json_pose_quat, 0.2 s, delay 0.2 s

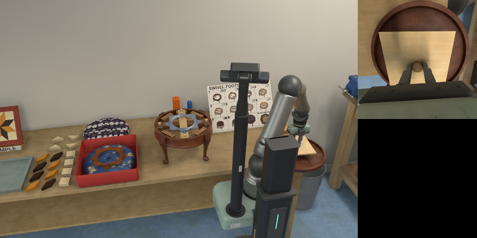R 302 -316 80, 0 0 -100, -1 -100 0, 29. Base. Camera -1092 526 1224, 84 -11 -53, -16 -99 -5
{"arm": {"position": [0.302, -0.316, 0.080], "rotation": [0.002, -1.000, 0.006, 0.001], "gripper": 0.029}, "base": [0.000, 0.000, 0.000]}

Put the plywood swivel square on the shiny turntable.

{"arm": {"position": [0.336, -0.248, 0.141], "rotation": [0.002, -1.000, 0.005, 0.001], "gripper": 0.019}}
